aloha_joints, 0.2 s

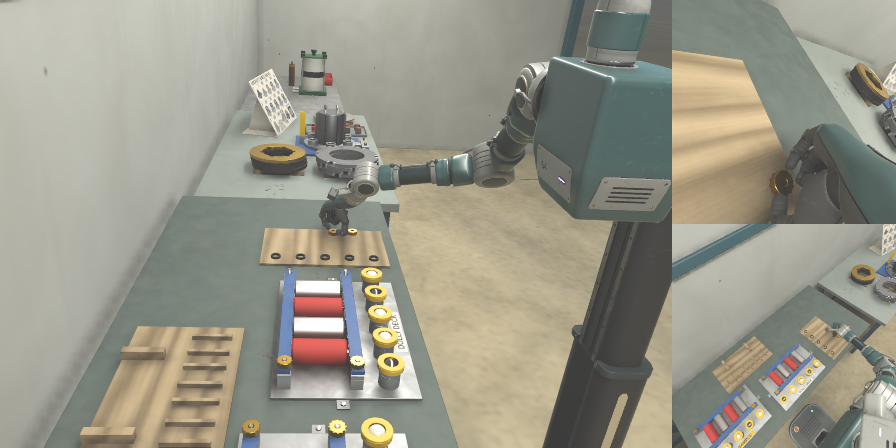R joints -8 47 6 77 21 -50 50, 421 -583 12, -1 0 -100, 63 -78 0, 17, tips 17 24 106, 17 69 108, 7 44 74, -10 40 66, -22 39 60. Torso joints 871. Base. Camera 495 815 693, -5 -91 -42, -100 3 5
[-0.141, 0.828, 0.103, 1.336, 0.364, -0.875, 0.870, 0.18, 0.017, 0.024, 0.106, 0.017, 0.069, 0.108, 0.007, 0.044, 0.074, -0.010, 0.040, 0.066, -0.022, 0.039, 0.060, 0.871, 0.000, 0.000, 0.000]

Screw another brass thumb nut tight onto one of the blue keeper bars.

[-0.137, 0.821, 0.100, 1.324, 0.356, -0.863, 0.871, 0.13, 0.017, 0.027, 0.106, 0.018, 0.064, 0.108, 0.007, 0.044, 0.074, -0.010, 0.040, 0.066, -0.021, 0.039, 0.060, 0.871, 0.000, 0.000, 0.000]
